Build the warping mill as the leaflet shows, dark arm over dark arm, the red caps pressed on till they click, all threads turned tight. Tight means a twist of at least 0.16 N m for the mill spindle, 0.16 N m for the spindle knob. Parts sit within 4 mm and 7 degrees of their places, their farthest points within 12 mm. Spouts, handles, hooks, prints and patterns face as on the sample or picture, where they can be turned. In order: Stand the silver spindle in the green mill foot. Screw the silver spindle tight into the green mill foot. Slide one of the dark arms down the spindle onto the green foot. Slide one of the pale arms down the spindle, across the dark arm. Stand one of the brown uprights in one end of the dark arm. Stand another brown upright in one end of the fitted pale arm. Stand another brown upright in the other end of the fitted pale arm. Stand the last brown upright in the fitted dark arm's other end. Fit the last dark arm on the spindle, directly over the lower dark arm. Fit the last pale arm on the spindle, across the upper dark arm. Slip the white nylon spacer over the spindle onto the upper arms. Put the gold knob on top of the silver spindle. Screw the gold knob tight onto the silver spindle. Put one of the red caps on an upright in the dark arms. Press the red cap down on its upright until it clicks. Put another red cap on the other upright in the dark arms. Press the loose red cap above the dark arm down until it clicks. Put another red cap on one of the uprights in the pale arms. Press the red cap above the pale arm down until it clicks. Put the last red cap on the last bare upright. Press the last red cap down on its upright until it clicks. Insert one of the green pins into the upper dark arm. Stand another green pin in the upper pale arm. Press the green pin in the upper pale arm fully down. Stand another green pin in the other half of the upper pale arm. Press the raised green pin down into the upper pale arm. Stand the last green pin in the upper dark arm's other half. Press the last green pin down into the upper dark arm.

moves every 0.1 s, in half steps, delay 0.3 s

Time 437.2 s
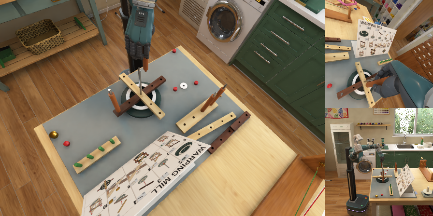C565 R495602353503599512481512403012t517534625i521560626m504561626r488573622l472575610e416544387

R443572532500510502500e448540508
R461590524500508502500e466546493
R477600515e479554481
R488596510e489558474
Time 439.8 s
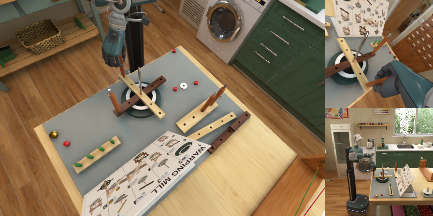C565 R469635367504599510466511406012t517534625i521560626m504561626r488573622l472575610e396565386

R500516502e496520496
R500512504e496516498
Rt496500499m500498500
Rt495500499i499498499
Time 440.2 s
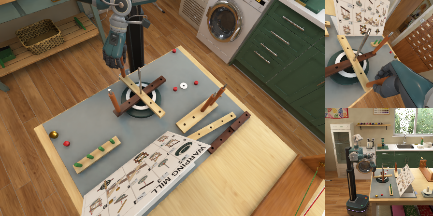C565 R470638367503599510467510406011t517534625i521560626m504561625r488573622l472575610e396567384

Rt494501498m500497500
R500504504t495504498i499498499m500496499
R498510504t497507498m500495499
R498518504t498512498i500500501m501494499
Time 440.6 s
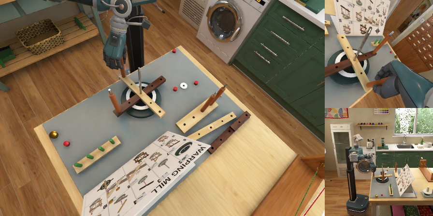C565 R470639367503599510467510406013t515532625i521559625m504561626r488573622l472575610e396569384

R500522504
R500522502
Rt499507499i501501500m500500498
Rt499509497i502502499m499501498
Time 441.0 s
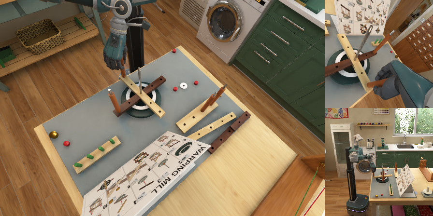C565 R470640367504599510467510406014t513530624i520558625m504560626r488573622l472575610e396569383

R502502506t500513496i501501499
R504492506t501514495m499498498
R504486506t501515495m500495498
R504484506t501514495m501491497
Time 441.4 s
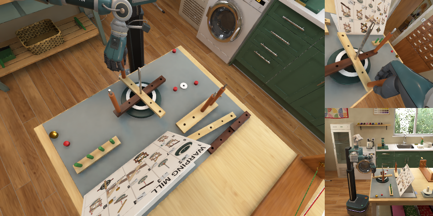C565 R470642367504599510467511406014t513531625i521560625m504561625r488573622l472575610e396570383

R504488506
hold
Rt498498501i499498501m502492499
Rt498497501i498495500
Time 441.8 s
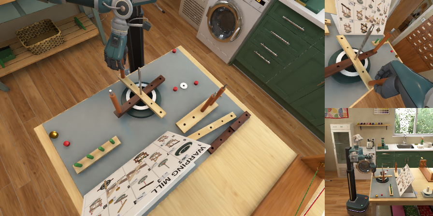C565 R470640368504599510466511406012t514535624i522561625m503564626r488573622l472575610e397569383

Ri498494499m502492499
Rt498502500i499495499m501490497
Rt498506499i500497499m500490496
Rt499511498i501500500m499491495
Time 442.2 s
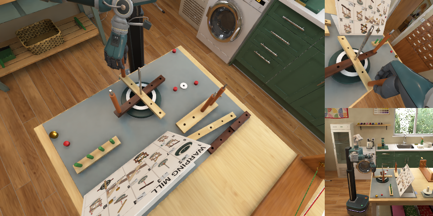C565 R470640368503599510466511406014t514532625i521559626m504562626r488573622l472575610e397569383

hold
R500500502
R500500498504500500500t499507497i501505500m500501499
R500500496506500500500t500509496i500504500
R502500494506500500500i500502500m501501498
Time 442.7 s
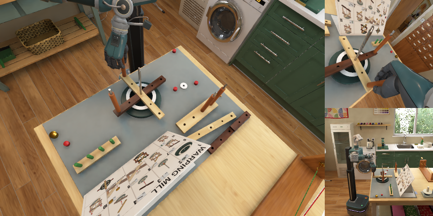C565 R471640368503599510466510406013t514530626i521557625m504559626r488573622l472575610e397569383

R502500496506500500500t500510495m501497498
Rt500511496i500499500m501493497
Rm501490498
hold
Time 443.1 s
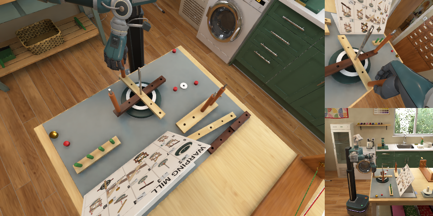C565 R470640367504599513467514407014t514533624i521561625m504563626r488573622l472575610e396569383

hold
Rt498501502m499495499
R502500504t498502502m498492498
R506500506498500504500t498504502m498490497
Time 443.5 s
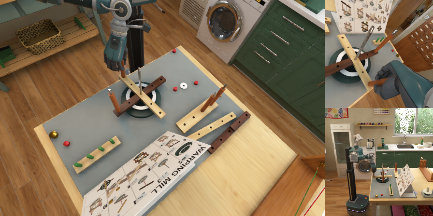C565 R470640367504599515467515407013t514534623i521560625m505563626r488573622l472575610e396569383

R508498510496500506500t499507499m500489495
R508498510496500506500t500510497
R506498508496498504500t499504498m503491495
hold
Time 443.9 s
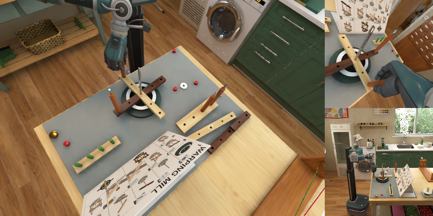C565 R471640367503599514466514407014t513531626i521560625m502561626r488573622l472575610e397569383

R502498504500500502500
hold
hold
hold
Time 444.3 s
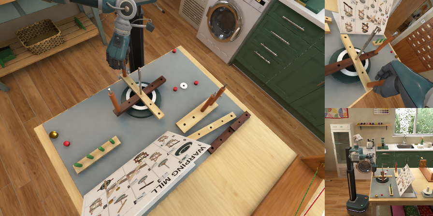C565 R472640368500599512467511406014t514530626i521560625m504559625r487573622l472575610e400567381

R502500504498500502500
R504500506496500504500
R506500506496500504500
R506500504496500504500e512492496
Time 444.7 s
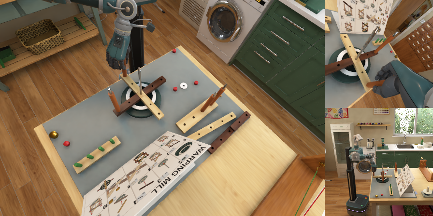C565 R472640368499599512466511406014t514530626i521560625m504559625r487573622l472575610e401567381

Re506492500
hold
hold
hold
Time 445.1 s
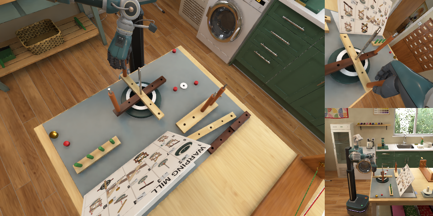C565 R472640368496599509466507406014t514530626i521560625m505558625r487573622l472575610e404566380

hold
hold
R500500504
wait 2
R502500504
hold
Rt499504499m500501501
Rt500501500m500501500
Rt500499500i500501500r500501500l500501500
Rt500498500i500502500m500500499r500502500l500502500
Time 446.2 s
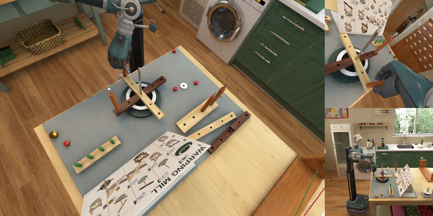C565 R472640368496599509466507406015t514530626i521560625m505559625r487573622l472575610e405565380

Rt500498500i500503500m500501500r500503500l500503500
Rt500497500i500503500m500502500r500503500l500503500
Rt500495499i500506500m500505500r500505500l500506500
Rt500492499i500510500m500511500r500510500l500511500
Rt500494499i500508500r500508500l501507500
Rt500497499r500503500l500503499
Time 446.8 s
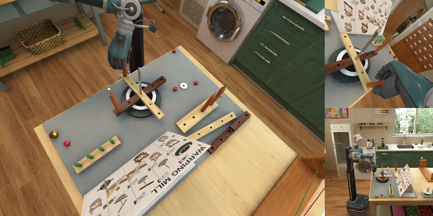C565 R472640368496599510466508406021t514526626i521563625m504561625r487576622l472578610e405565380

Rr500498500
Rr500496500l499499499
R500494504t501501500r500496500l499499499
R498490504500500498500r500496500l499499499
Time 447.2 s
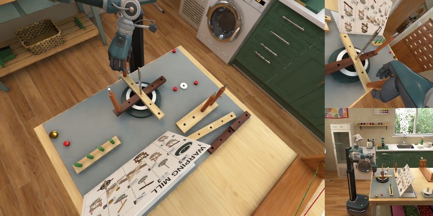C565 R472640368496599510466508406036t514520625i521572625m504572625r487584622l473584611e405565380

R498490506498500496500r500495500l499499498
R496494506498500496500r500495500l499500498
R496498506498500496500r500495500l501495498
Rl499499499
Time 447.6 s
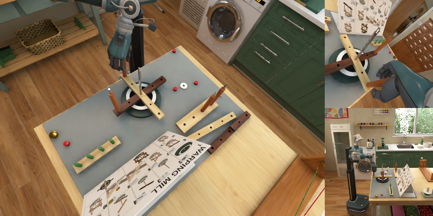C565 R472639368497599509466508406036t515521624i521572625m504572625r487579622l473579612e404565380

R500500504500500498500l500497499
hold
hold
Rt501508500i500493500m500493500
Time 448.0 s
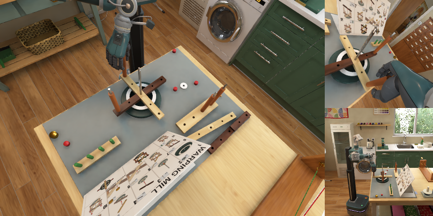C565 R471639369499600508466508406036t515521624i521572625m504572625r487574622l473577610e401566381

Rt501513500i500494501m499493501
Rt501511500i500494501m499493501
Ri500493500m500493500
Ri500493499
Rt500503499m500496499
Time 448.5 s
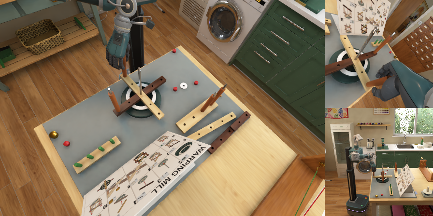C565 R471639369500600509466508406025t516528625i521567626m504567625r487574622l473575609e401566381

Rt499504499i500494498m500494498
Rt499507498i500493498m500493498
Rt499509498i499491498m501492498
Rt500511497m501492497
